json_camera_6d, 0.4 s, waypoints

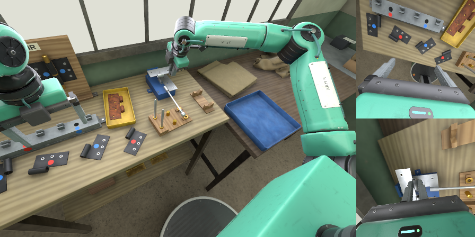R -26 -213 724, -24 37 90, 41 88 -25, 15. L -291 25 383, -12 59 80, 80 -41 43, 110. Base. Camera 552, 12 -59 -80
{"right": {"position": [-0.026, -0.213, 0.724], "rotation": [0.882, -0.308, 0.358, 0.409, 0.877, -0.254], "gripper": 0.015}, "left": {"position": [-0.291, 0.025, 0.383], "rotation": [-0.584, -0.691, 0.426, 0.803, -0.413, 0.430], "gripper": 0.110}, "base": [0.000, 0.000, 0.000]}

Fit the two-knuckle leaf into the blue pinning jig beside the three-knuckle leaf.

{"right": {"position": [-0.054, -0.219, 0.727], "rotation": [0.388, -0.714, 0.583, 0.851, 0.520, 0.072], "gripper": 0.000}, "left": {"position": [-0.291, 0.025, 0.383], "rotation": [-0.584, -0.692, 0.425, 0.803, -0.413, 0.430], "gripper": 0.110}, "base": [0.000, 0.000, 0.000]}
